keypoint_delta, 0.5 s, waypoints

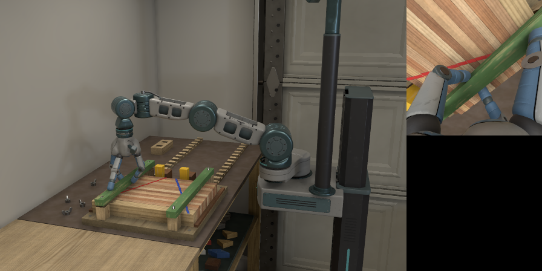R -281 583 1497, 0 100 0, -95 0 32, 26, tips 0 -22 156, 120 0 141, 0 22 157, -120 0 141. Base. Camera 679, 0 27 96, 100 1 0

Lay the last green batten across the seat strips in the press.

R501511500485500507513500498t500519491i493500506m500470481r506500505 B500500500
